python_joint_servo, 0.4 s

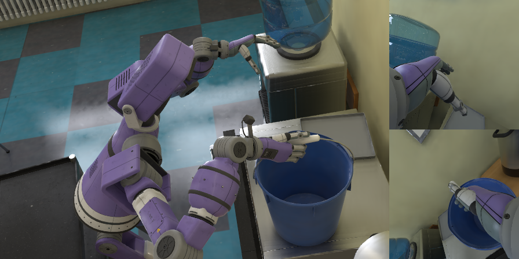R joints 137 74 -81 126 -95 59 -50, 493 -157 372, 36 86 -36, 77 -49 -41, 0, tips 64 96 80, 23 81 105, 4 84 111, -14 78 106. L joints 55 47 6 141 35 -84 84, 506 249 330, 70 -50 -51, -70 -62 -35, 96, tips 15 12 123, 21 -106 124, 4 -106 125, -13 -107 122. Torso joints 433. Camera 346 -1193 1457, -7 71 -70, 98 -7 -17
right.servo_j([2.398, 1.294, -1.410, 2.208, -1.662, 1.032, -0.869])
right.gripper.move(0.000)
right.move_thumb(0.064, 0.096, 0.080)
right.move_index(0.023, 0.081, 0.105)
right.move_middle(0.004, 0.084, 0.111)
right.move_ring(-0.014, 0.078, 0.106)
left.servo_j([0.959, 0.823, 0.112, 2.453, 0.616, -1.458, 1.469])
left.gripper.move(0.096)
left.move_thumb(0.015, 0.012, 0.123)
left.move_index(0.021, -0.106, 0.124)
left.move_middle(0.004, -0.106, 0.125)
left.move_ring(-0.013, -0.107, 0.122)
torso.move(0.433)

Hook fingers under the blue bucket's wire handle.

right.servo_j([2.313, 1.378, -1.385, 2.211, -1.590, 0.797, -0.788])
left.servo_j([0.959, 0.823, 0.113, 2.452, 0.617, -1.457, 1.469])
